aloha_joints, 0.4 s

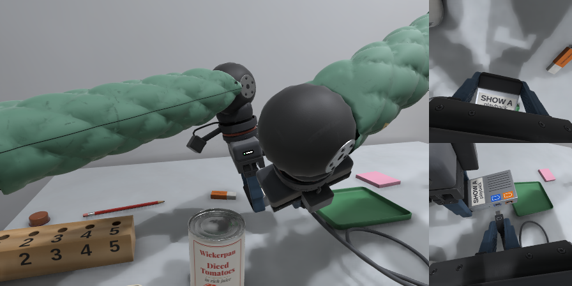R joints 98 27 -111 126 -122 110 -72, 648 -88 902, 52 -51 -69, -29 -86 42, 15. L joints 74 25 -78 99 84 -87 142, 750 -60 867, -7 -21 -97, 95 -32 0, 74. Torso joints 603. Camera 346 196 1101, 89 -38 -26, -40 -92 -1
[1.295, 0.444, -1.356, 1.725, 1.465, -1.513, 2.483, 0.67, 1.716, 0.466, -1.941, 2.204, -2.135, 1.918, -1.261, 0.13, 0.603]

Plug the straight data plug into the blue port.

[1.293, 0.448, -1.354, 1.732, 1.468, -1.514, 2.485, 0.58, 1.716, 0.466, -1.941, 2.204, -2.134, 1.918, -1.261, 0.00, 0.603]
